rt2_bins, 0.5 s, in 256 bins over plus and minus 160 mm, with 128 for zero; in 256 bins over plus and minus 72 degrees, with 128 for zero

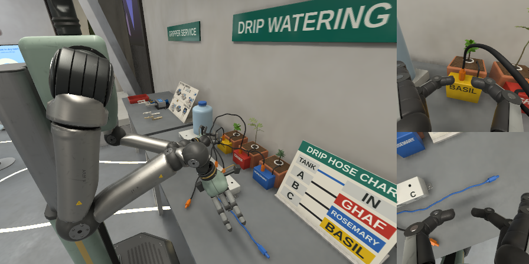R 400 -333 937, 43 -13 -89, -29 -96 0, 28, tips 0 -23 129, 23 103 129, 0 22 130, -23 102 129. L 640 122 914, 98 17 -8, 17 -99 0, 28, tips 0 24 129, 23 -103 129, 0 -22 131, -23 -102 130. Base. Camera 115 -714 1452, 38 80 -46, 90 -44 -3

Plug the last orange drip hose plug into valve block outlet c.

0 102 174 102 130 138 165 199 128 128 128 128 128 128 128 128 128 128 128 128 76 159 131 125 142 130 198 128 128 128 128 128 128 128 128 128 128 128 128 128 128 128
